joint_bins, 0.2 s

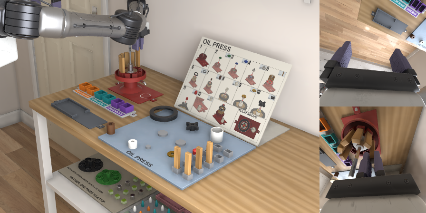R joints 73 26 -72 57 71 -91 -42, 678 -247 189, 0 0 -100, 94 -35 0, 11. L joints 98 14 -81 113 101 -97 94, 378 -30 387, 0 0 -100, -12 -99 0, 94. Torso joints 462. Base. Camera -989 -1202 837, 80 41 -44, 46 -89 1

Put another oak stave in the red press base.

127 127 128 126 128 129 126 0 128 128 128 128 128 128 128 255 128 128 128 128
